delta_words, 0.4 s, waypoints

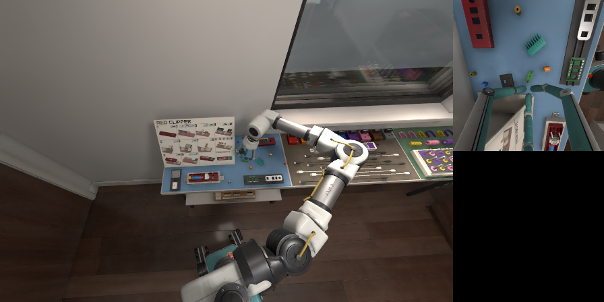R 99 938 500, -13 99 3, -42 -2 -91, 10, tips 0 -11 199, 10 6 199, -10 6 200. Base. Head -22 60. Camera 1010, 0 87 49, 100 0 0

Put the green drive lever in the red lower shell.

R down 41 away 4 tipnear 3 cw 21 tipleft 1 open 1t500500500i500500500m501500499 B500500500
